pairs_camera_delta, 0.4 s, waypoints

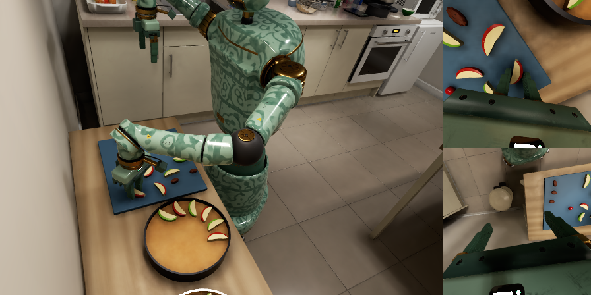R -265 -345 1008, -14 75 65, 50 62 -60, 110. L -259 130 836, -13 75 65, -43 55 -72, 26. Base. Camera 704, 14 -75 -65

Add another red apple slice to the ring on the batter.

R: position x=+0 y=+0 z=+0 | L: position x=+0 y=+2 z=+1 rotation rx=+0.1 ry=-0.4 rz=-0.4 grip=-5
